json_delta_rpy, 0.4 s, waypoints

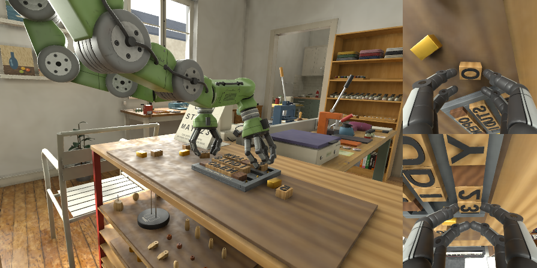R 640 -185 51, 5 -44 -90, 99 11 0, 34, tips 18 -25 146, 18 25 147, -18 7 142, -18 -7 141. L 573 48 37, -6 -16 -99, 92 -38 0, 46, tips 19 31 146, 18 -31 147, -18 -31 146, -18 30 146. Base. Camera 42 -614 285, 60 78 -20, 80 -60 3

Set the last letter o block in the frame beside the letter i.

{"right": {"position": {"x": -0.3, "y": 1.4, "z": -1.1}, "rotation": {"roll": 0.1, "pitch": 0.0, "yaw": 0.0}, "grip": 0.26, "thumb": {"thumb_x": 0.0, "thumb_y": -0.1, "thumb_z": 0.0}, "index": {"index_x": 0.0, "index_y": 0.6, "index_z": 0.5}}, "left": {"position": {"x": 0.2, "y": -0.3, "z": -0.9}, "grip": 0.17, "thumb": {"thumb_x": 0.0, "thumb_y": -12.1, "thumb_z": 0.0}, "index": {"index_x": 0.0, "index_y": 11.9, "index_z": 0.0}, "middle": {"middle_x": 0.0, "middle_y": 11.4, "middle_z": 0.0}, "ring": {"ring_x": 0.0, "ring_y": -11.4, "ring_z": 0.0}}, "base": {"forward": 0.1, "left": 0.0, "turn_left": 0.0}}
